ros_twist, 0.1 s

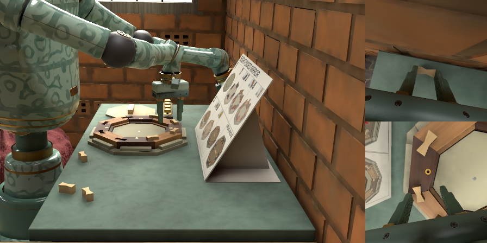R 432 101 877, 0 0 -100, -86 -51 0, 56. L 656 411 846, 42 12 -90, 12 -99 -7, 34. Base. Camera 611 -1245 1284, -10 95 -29, 99 11 2

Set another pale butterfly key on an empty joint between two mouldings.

right_twist: {linear: {x: -0.005, y: -0.008, z: 0.024}, angular: {x: 0.00, y: 0.00, z: 0.00}}
right_gripper: {position: 0.056}
left_twist: {linear: {x: 0.000, y: -0.005, z: 0.060}, angular: {x: 0.00, y: 0.00, z: 0.00}}
left_gripper: {position: 0.024}
cmd_vel: {linear: {x: 0.000, y: 0.000}, angular: {z: 0.00}}
